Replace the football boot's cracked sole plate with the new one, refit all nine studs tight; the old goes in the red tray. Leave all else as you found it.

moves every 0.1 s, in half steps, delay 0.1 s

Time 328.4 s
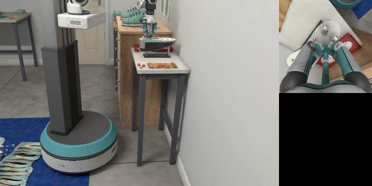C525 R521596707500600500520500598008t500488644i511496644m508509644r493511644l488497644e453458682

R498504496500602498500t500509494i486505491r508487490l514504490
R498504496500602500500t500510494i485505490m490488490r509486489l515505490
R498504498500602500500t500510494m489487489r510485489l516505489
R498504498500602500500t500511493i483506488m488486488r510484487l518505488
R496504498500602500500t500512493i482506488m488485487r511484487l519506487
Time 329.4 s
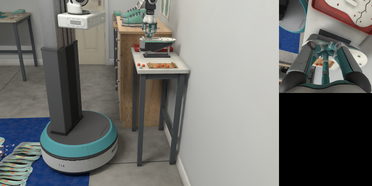C525 R521596707500600500585500447008t500489644i511496644m508509644r494510644l488496644e453458682

R496504498500604500500
R496504498500602500500
R496506496500602500500
R496506496500602500500
R496506498500602498500
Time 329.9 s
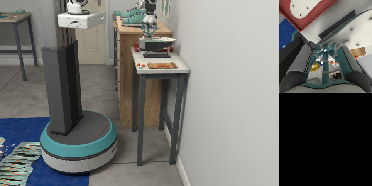C525 R521596707500600500503500400008t500489644i511496644m508509644r494510644l488496644e453458682

R496506498500602498500
R496506498502602500500
R498504498502592500500t500513492i481507486m487483486r512482485l520506486
R496500498500556500500t500508495i487505491m491489491r508487490l514504491
R496496498500510500500t500499500i498501499m498498499r501497498l503501499
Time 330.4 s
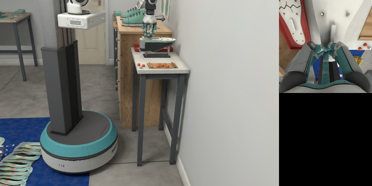C525 R521596707500600500421500438008t500489644i511496644m508509644r493510645l488497644e453458682

R496494498500456498500t500494502i505499502m502505502r497504501l495498502
R496494498500414498500t500494503i506498503m503506503r496505503l494498503
R496496498500398500500t500495502i507498503r496505502l494498502
R498500498500398500500t500498501i503499501r498502501l497499501
R498502498500398500500m501500500
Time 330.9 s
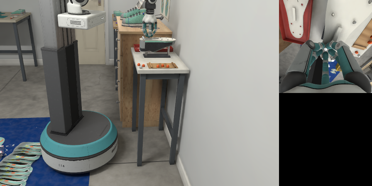C525 R521595707500600500456500410019t500482647i516495646m510514647r490514647l483494647e452458682

R498500498500398500500l501500500
R498500498500398500500
R496500498500398500500
R496500498500398500500
R498500498500398500500
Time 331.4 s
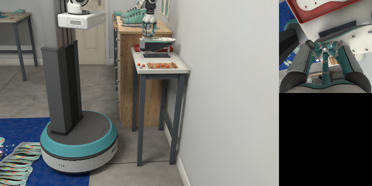C525 R521595707500600500549500413020t500482647i517495646m511514647r489515646l483494647e452458682

R498502498500398500500
R496502498500398500500
R496500498500398500500
R498500498500398500500
R498500498500398500500
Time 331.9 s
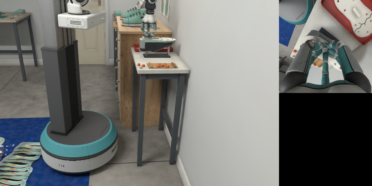C525 R521595707500600500600500491020t500482647i517495646m511514647r489515646l483494647e452458682

R496500500500398500500
R496500500500398500500
R496500498500398500500
R498502498500398500500
R498502498500398500500
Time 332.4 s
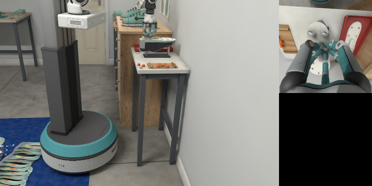C525 R521595707500600500564500577020t500482647i517495646m511514647r489515646l483494647e452458682

R498500498500398500500
R496500498500398500500
R496500498500398500500
R496500498500398500500
R498500498500398500500
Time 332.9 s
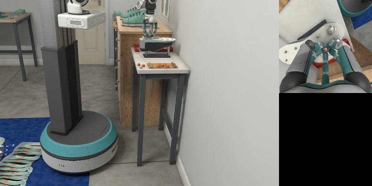C525 R521595707500600500473500596020t500482647i517495646m511514647r489515646l483494647e452458682

R498500498500398498500
R498500498500398498500
R496500498500398500500
R496502500500398500500
R498504500500410500500
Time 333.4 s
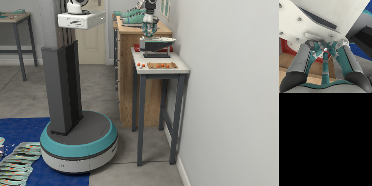C525 R521595707500600500405500532020t500482647i517495646m511514647r489515646l483494647e452458682

R496502498500450500500
R496500498500484500500
hold
hold
R498506498t500503500i498501500m498498500r501498500l503501500
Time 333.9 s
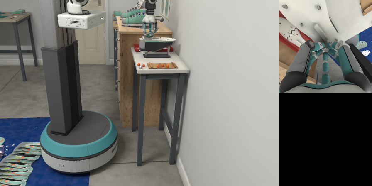C525 R521595707500600500401500490020t500482647i517495646m511514647r489515646l483494647e452458682

R498510498500508500500t500503499i497501499m498497499r502498499l504502499
R498508498500544500500t500511494i486504492m491488492r509488492l515505491
R496502498500582498500t500501500i498500500m499499500r501498500l501500500
R496502498500600498500t500503499i497501499m496496498r502497499l507501497
R496504498500602500500i497501499m496496497r502497498l507501497
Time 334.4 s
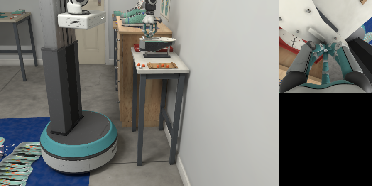C525 R521596707500600500405500531012t500486646i513495645m509511646r492511645l486496646e453458682

R498504498500602500500t500503498
R498504496500604500500i497502498r501497498
R496504498502604500500
R496504498502602500500l506500497
R496504498500602500500
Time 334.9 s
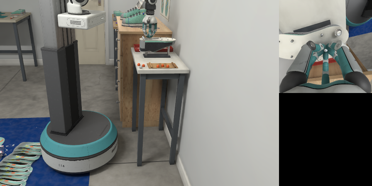C525 R521596707500600500463500593011t500487645i513496645m509511645r493511645l487496646e453458682

R496504498500604500500
R496504498500604500500m496496497
R496504498500602500500
R498504498500602500500
R498504498500602500500
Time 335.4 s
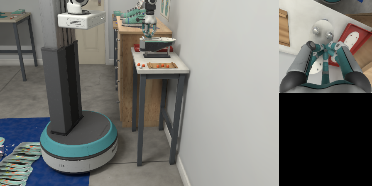C525 R521596707500600500555500583011t500487645i513496645m508510645r492511645l488496645e453458682

R496504498502604500500i496502498
R496504498502604500500
R498504498500602500500
R498504498500602500500
R496504498500604500500
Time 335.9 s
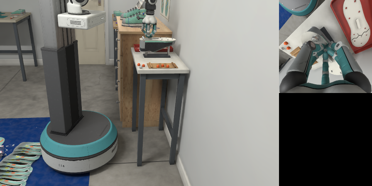C525 R521596707500600500600500502010t500486645i513496645m508510645r492511644l488496645e453459682

R496504498500604500500
R498504498500602498500
R498504498500602498500
R498504498500604500500
R498504498502604500500
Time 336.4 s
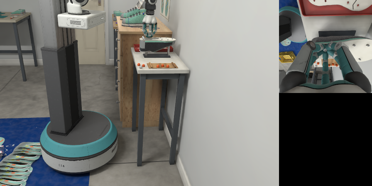C525 R521596707500600500558500419010t500486645i513496645m508510645r492510644l488496645e453459682

R498504498500602498500
R498504498500602498500
R498504498500604500500
R498504498500604500500m497496498
R498504498500602500500
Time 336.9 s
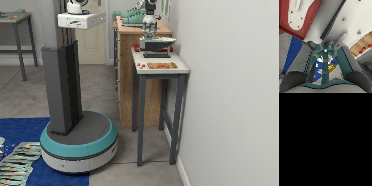C525 R521596707500600500465500406010t500486645i512496645m508510645r492510644l488496645e453459682

R498504498500592498500i498502498m498497498r501498499l504500498
R498500498500556498500t500501500i499500500m499499500r500499500l501500500
R496496498500510500500t500499500i501500500m500500499r499500500l499500500
R496494498500456500500m500501499
R498494498500416500500t500499500i501500500r500500499
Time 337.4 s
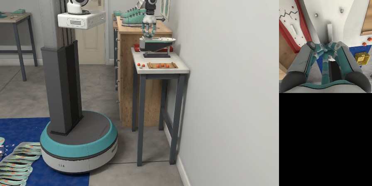C525 R521596707500600500418500443011t500486645i513496645m508511645r492511645l488496645e453458682

R496498498500400500500m501501500r500501500l498499500
R496500498500398500500t500498501i502499501m502502501r499502501l497499501
R498500498500398498500t500497501i503499501m502502502r499503502l497499501
R498500498500398498500i503499501l497499501
R496500498500398500500t500498501i502499501m501502501r499502501
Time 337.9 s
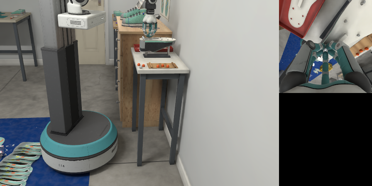C525 R521595707500600500493500400015t500484646i515495645m509513645r491512645l485495646e452458682

R496500498500398500500
R498502498500398500500
R498502498500398500500
R496500498500398500500
R496500498500398500500
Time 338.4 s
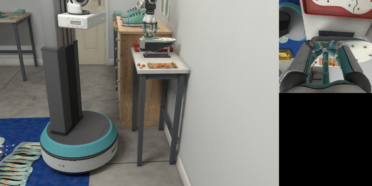C525 R521595707500600500578500438019t500482647i517495646m510514646r490514646l483494646e452458682

R496500498500398500500
R498500498500398500500
R498500498500398500500
R498502498500398500500
R496502500500396500500
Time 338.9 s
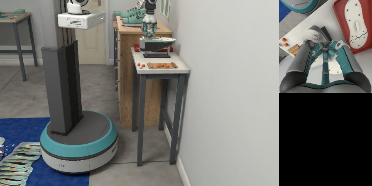C525 R521595707500600500596500529019t500482647i517495646m510514646r490514646l483494646e452458682

R496500500500396500500
R496500498500398500500
R498500498500400500500
R498500498500398500500
R498500498500398500500
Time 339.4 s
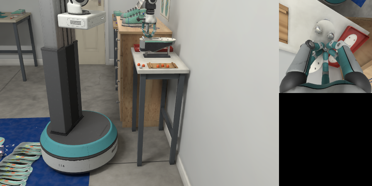C525 R521595707500600500530500595019t500482647i517495646m510514646r490514646l483494646e452458682

R496500498500398498500
R496500498500398498500
R496500498500398500500
R498500498500398500500
R498500498500398500500
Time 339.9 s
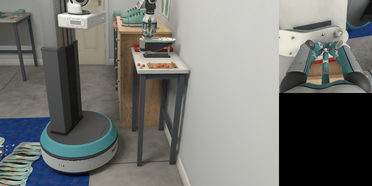C525 R521595707500600500431500572019t500482647i517495646m510514646r490514646l483494646e452458682

R498502498500398500500
R496502500500398500500
R496504500500410500500
R496508498500448500500
R498512498t500503500i498501500m499498500r501498500l501501500
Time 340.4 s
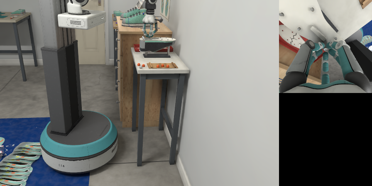C525 R521595707500600500400500497019t500482647i517495646m510514646r490514646l483494646e453458682

R498508498t500501500i499500500m500499500l501500500
R498504498t500508496i489504494m493490494r507490494l511504494
Rt500515491i479507486m487482486r513482486l521507487
Rt500519488i475508481m484478481r516478480l525508482
Rt500518488i475508481r517478480l524508482
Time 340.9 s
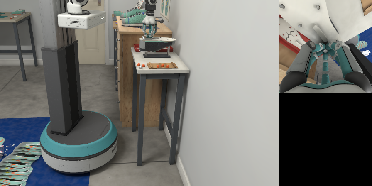C525 R521597707500600500400500490013t500486645i513495645m509512645r491512646l486496645e454459683

Rt500513491i480507486m487482486r514482485l519506486
Rt500514491i479508485m486482485r514482484l520507485
Rt500514490i478508483m486481483r515481483l521507484
R496506498500512498500t500515490i477509482m485480482r516480482l522507483
R496506498500552498500r516480481l523507482
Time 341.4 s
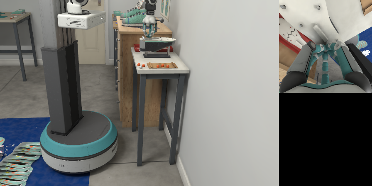C525 R521596707500600499400500492008t500489644i511495644m508510644r492510644l489497644e453459682

R496504498502588500500
R496504498502600500500
R496506498500602498500
R496504498500604498500
R498504498500604500500
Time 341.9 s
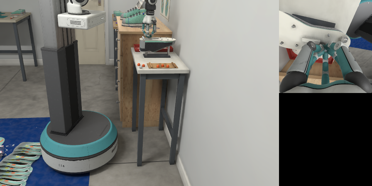C525 R521596707500600500426500567008t500489644i511494644m508509644r493510644l489497643e453459682

R498506498500604500500
R498506498500604500500
R498506498500604500500
R498506498500604500500
R498506498498604498500r515480482l522507483
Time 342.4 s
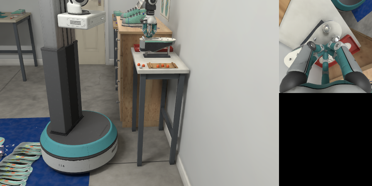C525 R521596707499600500514500599008t500489644i511494644m508509644r493510644l489497643e453459682

R498506498498602498500
R498506498500602500500
R498506498500604500500
R498506498500604500500
R498506498500604500500
